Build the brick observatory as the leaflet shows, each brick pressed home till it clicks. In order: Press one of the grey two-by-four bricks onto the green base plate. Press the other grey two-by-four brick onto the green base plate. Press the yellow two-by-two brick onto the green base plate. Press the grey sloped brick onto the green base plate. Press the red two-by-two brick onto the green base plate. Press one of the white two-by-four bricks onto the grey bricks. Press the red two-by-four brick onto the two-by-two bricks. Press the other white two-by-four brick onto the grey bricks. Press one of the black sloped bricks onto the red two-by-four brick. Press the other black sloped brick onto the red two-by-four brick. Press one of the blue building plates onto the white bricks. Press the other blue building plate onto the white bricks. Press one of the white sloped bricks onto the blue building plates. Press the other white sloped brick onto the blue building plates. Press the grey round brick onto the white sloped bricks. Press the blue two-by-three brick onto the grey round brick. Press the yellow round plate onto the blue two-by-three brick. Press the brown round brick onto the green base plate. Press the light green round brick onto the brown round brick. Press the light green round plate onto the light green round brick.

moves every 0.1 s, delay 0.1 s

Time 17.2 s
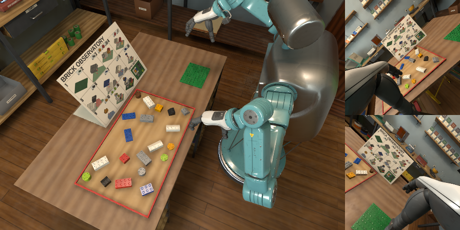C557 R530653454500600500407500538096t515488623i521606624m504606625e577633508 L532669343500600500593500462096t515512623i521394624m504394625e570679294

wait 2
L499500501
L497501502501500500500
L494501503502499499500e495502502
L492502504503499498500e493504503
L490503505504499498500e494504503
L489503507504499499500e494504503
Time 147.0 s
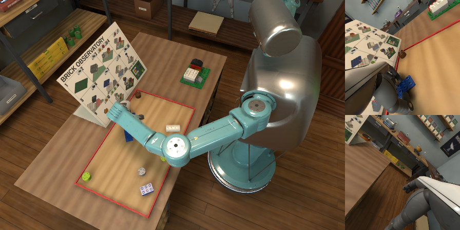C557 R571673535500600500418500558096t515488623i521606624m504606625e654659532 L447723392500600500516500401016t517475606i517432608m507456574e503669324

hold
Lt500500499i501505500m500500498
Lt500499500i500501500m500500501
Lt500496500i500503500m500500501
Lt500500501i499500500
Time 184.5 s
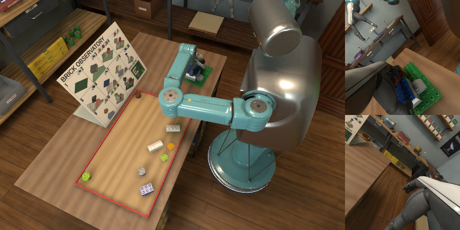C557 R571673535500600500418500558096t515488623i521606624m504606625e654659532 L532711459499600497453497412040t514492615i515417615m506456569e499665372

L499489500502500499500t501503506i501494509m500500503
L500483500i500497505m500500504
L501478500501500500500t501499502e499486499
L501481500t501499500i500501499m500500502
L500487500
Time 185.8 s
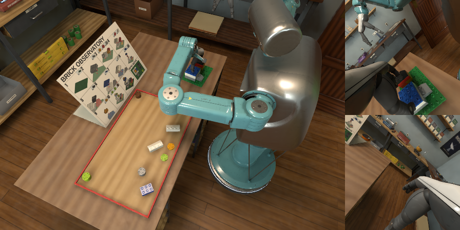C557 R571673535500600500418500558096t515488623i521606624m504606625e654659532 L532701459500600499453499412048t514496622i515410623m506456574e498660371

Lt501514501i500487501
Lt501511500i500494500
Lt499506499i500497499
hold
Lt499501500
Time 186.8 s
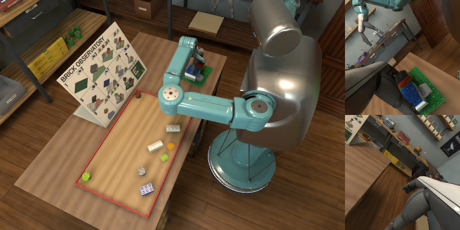C557 R571673535500600500418500558096t515488623i521606624m504606625e654659532 L531701458500600499452499412069t515512623i515399625m506456574e498660370

L491495474501509500500t500487501i500510500
L488497465500513500500t500494501i500502500
L484499455500516500500t500495500i500501500m500500499
L482500449500518500500t500501499i500500499m500501500e499506459
L481500446499519500500t500499499i500501499m500500501e502504459
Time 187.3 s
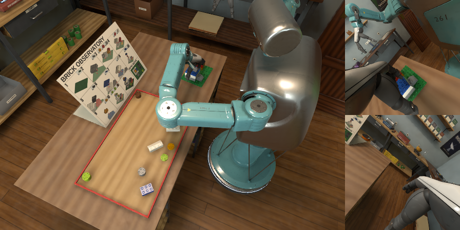C557 R571673535500600500418500558096t515488623i521606624m504606625e654659532 L524699439500600501433500426051t515499625i515409626m506456574e496664353

L481500446499520500500t500498499i500500499m500500501e504504462
L481500446499520500500t500491501i500507501m500500499e505504464
L481501445499520499500t500498500i500501500m500500499e507504465
L481500445499520500500e508502468
L481500445499520500500m500500501e509500470
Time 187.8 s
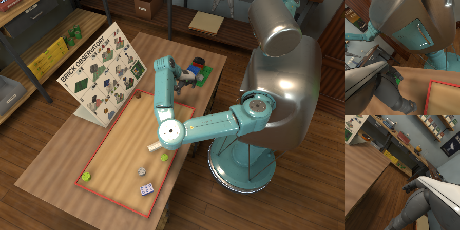C557 R571673535500600500418500558096t515488623i521606624m504606625e655659532 L514699410500600501411500454047t515496625i515411626m506457574e499666334

L481501446499520500500e509500473
L480502446499520500500e510499474
L481507446499520500500e511500476
L482512449499518500500
L486518459498514500500
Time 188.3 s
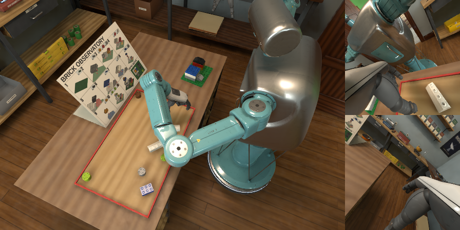C557 R571673535500600500418500558096t515488623i521606624m504606625e655659532 L504702383500600501401500487049t515497624i515409625m506457575e505666319

L490522471498510500500
L494520485499506500500
L498515494
L499509499
L500504500
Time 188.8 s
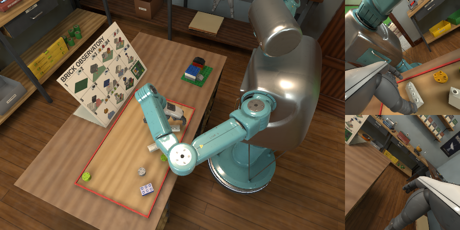C557 R571673535500600500418500558096t515488623i521606624m504606625e655659532 L501710375501600500400501497049t515497624i515409625m506457575e507669316

hold
hold
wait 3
L498501500500501501500
L497501500500502501500
L497501500
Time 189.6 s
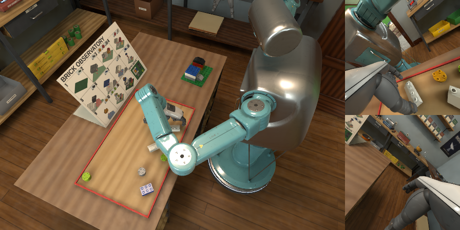C557 R571673535500600500418500558096t515488623i521606624m504606625e655659532 L501711375499600500400499498049t515497624i515409625m506457575e507669316

L497502500500501500500
L498508500
L500513501
L500514501
L500512500t500497500i500503500
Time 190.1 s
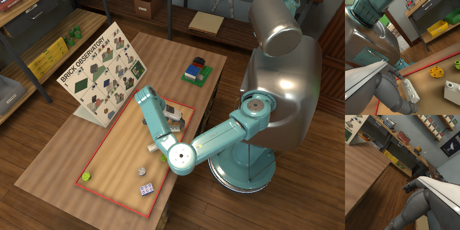C557 R571673535500600500418500558096t515488623i521606624m504606625e655659532 L500715375500600500400500499049t515497624i515409625m506457575e507671317

L500508500t500491500i500508500
Lt500488500i500512500
L500501500t500498500i500502500
Lt500495500i500505500m500500499
Lt501488499i501512499m500500497
Lt501481498i502519498
Lm500500497
Lt501480498i502520498m500500497
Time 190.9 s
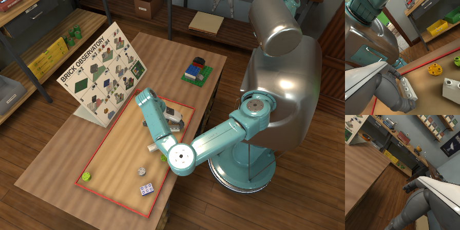C557 R571673535500600500418500558096t515488623i521606624m504606625e655659532 L500717375499600500400499499038t515490624i515417625m506457572e507672317

Li501520498m500500497
Lm500500497
hold
L500498500m500500497
L500495500
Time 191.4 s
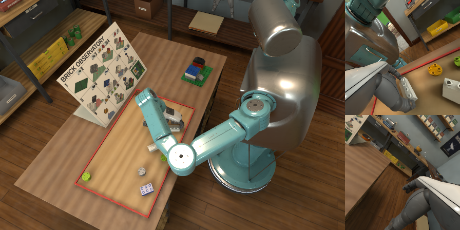C557 R571673535500600500418500558096t515488623i521606624m504606625e655659532 L500717375500600500400500499038t515490624i515417625m506456568e507672317

L500487500500500499500m500500497
L500477500
L501470505500495500500m500499498e497487501
L504468513500489500500e497486502
L506473518500484500500e498488501
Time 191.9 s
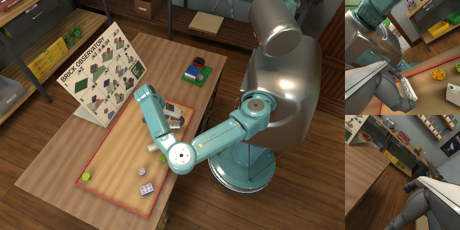C557 R571673535500600500418500558096t515488623i521606624m504606625e654659532 L500707376500600500400500494038t515490624i515417625m506456564e506667317

L507483520500482500500e499494501
L506493521500481499500
L506498521500480499500
L506500521500480500500
L507500521501481500500
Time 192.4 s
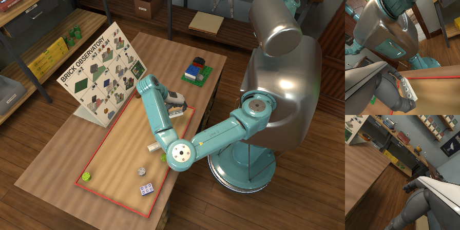C557 R571673535500600500418500558096t515488623i521606624m504606625e655659532 L504701387500600499408500461039t515490624i515417625m506455564e506666318

L507500521501481500500
L506500520501481500500
L506500520501481500500
L506500521500481500500
L507500521500481500500e499496500
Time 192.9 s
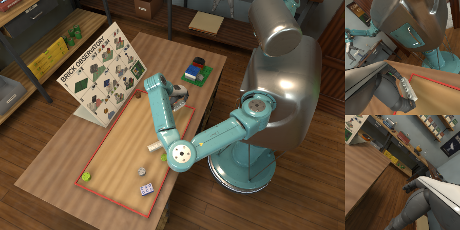C557 R571673535500600500418500558096t515488623i521606624m504606625e655659532 L507701398500600500426500432039t515490624i515417625m506455564e506666318

L507500521501481500500
L506499521501481500500
L507500521501481500500
L507500521501480500500
L507500520500480500500
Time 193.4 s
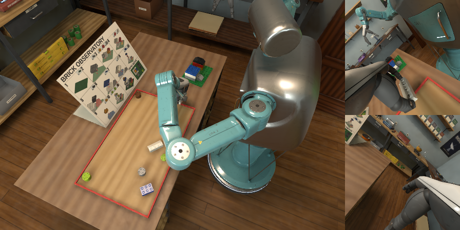C557 R571673535500600500418500558096t515488623i521606624m504606625e654659532 L511701409500600500454500411039t515490624i515417625m506455564e505664320

L506500521500481500500
L506500521501481500500
L507499521501481500500
L507499520500481500500
L507500521500481500500e492493519
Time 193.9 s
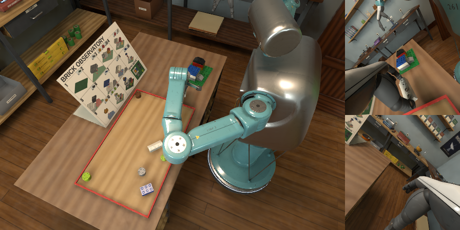C557 R571673535500600500418500558096t515488623i521606624m504606625e654659532 L515700420500600500487500401039t515490624i515417625m506455564e501663327

L507500521500480500500
L506500521501480500500
L506500521501481500500
L507500521500481500500
L507500521500481500500
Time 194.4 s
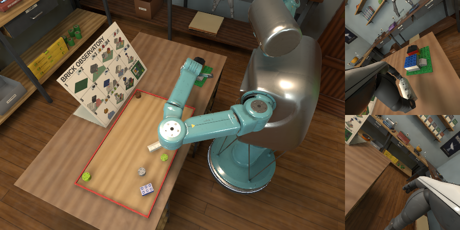C557 R571673535500600500418500558096t515488623i521606624m504606625e654659532 L518701431500600500522500403039t515490624i515417625m506455564e497661341

L507500521500480500500
L506500521500480500500
L506499521500481500500
L507500521501481500500
L507500521501481500500
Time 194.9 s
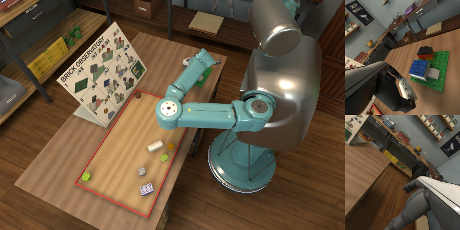C557 R571673535500600500418500558096t515488623i521606624m504606625e654659532 L522700442500600500555500416039t515490624i515417625m506455564e496659361

L507500521500481500500e506493540
L507500521499481500500
L507500521500481501500
L506502519500482501500
L505504517500484500500e511496530
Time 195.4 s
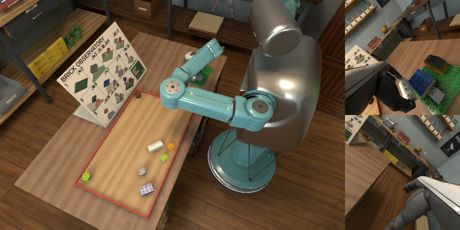C557 R571673535500600500418500558096t515488623i521606624m504606625e654659532 L525701453500600500580500440039t515490624i515417625m506455564e501657381

L504507512500489500500e509493521
L502510506500494501500e505494510
L501509502e502497503
Le500499500
hold
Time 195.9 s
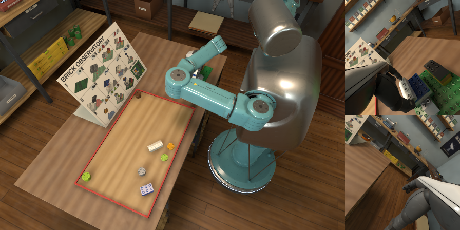C557 R571673535500600500418500558096t515488623i521606624m504606625e655659532 L527704457499600500588500452039t515490624i515417625m506455564e504655387

hold
hold
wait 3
L500500502500500499500
L500501503
L500501503
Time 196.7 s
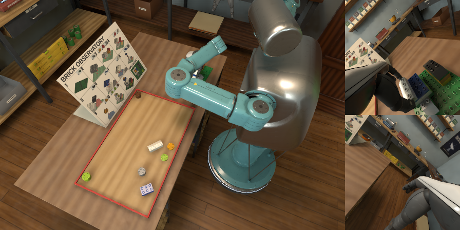C557 R571673535500600500418500558096t515488623i521606624m504606625e655659532 L527705458500600500588500452039t515490624i515417625m506455564e504655387

L500501501
L499501500
L499502500
L498503500
L498504499
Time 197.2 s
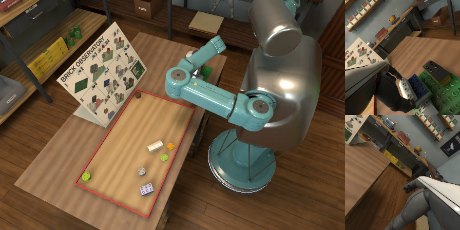C557 R571673535500600500418500558096t515488623i521606624m504606625e655659532 L526705458500600500588500452039t515490624i515417625m506455564e504656387

L498505499
L500505500
L500505500
hold
hold
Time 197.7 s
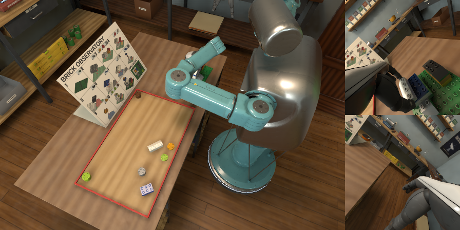C557 R571673535500600500418500558096t515488623i521606624m504606625e655659532 L526706458500600500588500452039t515490624i515417625m506455564e504656387

L499508499t503471495i503527495m500499499
L499511499t503469495i503529495
L499514499t503469494
L499515499499500499500
L500514499
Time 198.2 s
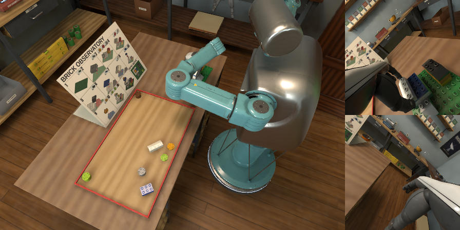C557 R571673535500600500418500558096t515488623i521606624m504606625e655659532 L526707458500600501588500452039t515490624i515418625m506455563e504657387

hold
hold
L500506499t501484499i501515499
L500501500498500500500t500500501i500501500
L500500500t500501500i500499500
Lt500501500i500498500
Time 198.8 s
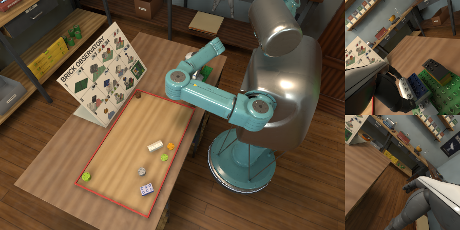C557 R571673535500600500418500558096t515488623i521606624m504606625e655659532 L526707458500600500588499452041t515492624i515417625m506455563e504657387

L501500499t500501499i500498500
L500498500t500502500i500498500
L500491500t500505500i500495500m500501504
L499486498500499500500t500502500i500497500m500502506
L494486486500495500500t500503500i500496500m500502507e497485491
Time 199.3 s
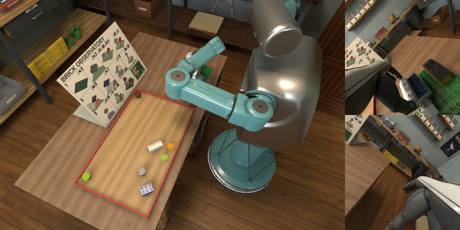C557 R571673535500600500418500558096t515488623i521606624m504606625e655659532 L526705458500600499588499452047t515495624i515412625m506455565e504656387

L489490473500489500500m500500506e494479482
L483495460500485500500m500500505e493475473
L481498454499483500500e494471468
L479500451499482499500m500500502e495472463
L479500450499481499500e496477461
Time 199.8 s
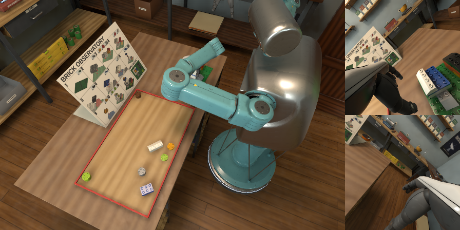C557 R571673535500600500418500558096t515488623i521606624m504606625e655659532 L519701440500600499596499473049t515497624i515409625m506457573e500643372

L479500449500482500500m500500501e498483460
L479500449499483500500e498491458
L479500450499483500500e499496457
L479500450499484500500
L479500450499485500500
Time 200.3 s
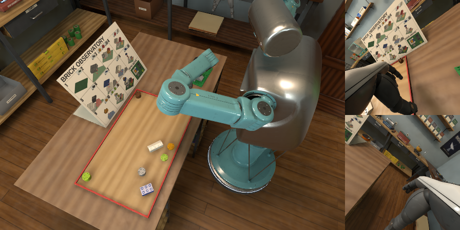C557 R571673535500600500418500558096t515488623i521606624m504606625e654659532 L507701414501600500600499505049t515497624i515409625m506457574e499638349

L479500450499485500500
L478501450499486500500
L479501450500487500500e515508449
L479500450500488500500e520506449
L479500450499489500500
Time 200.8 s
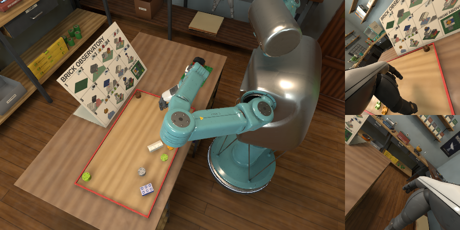C557 R571673535500600500418500558096t515488623i521606624m504606625e655659532 L496701388502600500596498530049t515497624i515409625m506457574e506643322

L479500449499490500500
L479502450499490500500
L479504450500492501500
L480508452500494501500
L484514461499496501500
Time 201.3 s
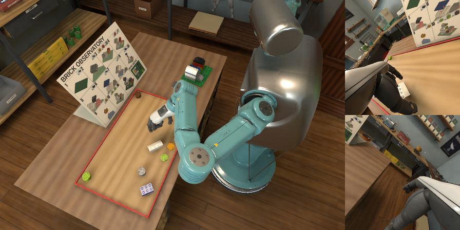C557 R571673535500600500418500558096t515488623i521606624m504606625e655658532 L485702362502600501589498545049t515497624i515409625m506457574e521651299

L489519473499497500500
L494518486
L497513494
L499507499
L500503500
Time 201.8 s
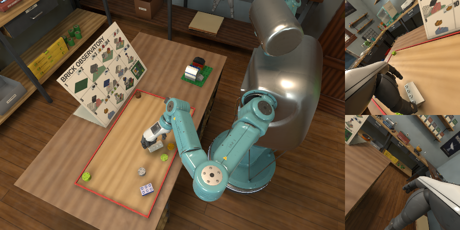C557 R571673535500600500418500558096t515488623i521606624m504606625e655658532 L480710351502600500588498548049t515497624i515409625m506456574e526656294

hold
hold
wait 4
L501502502500501501500
L503504503501501502500
L503510502
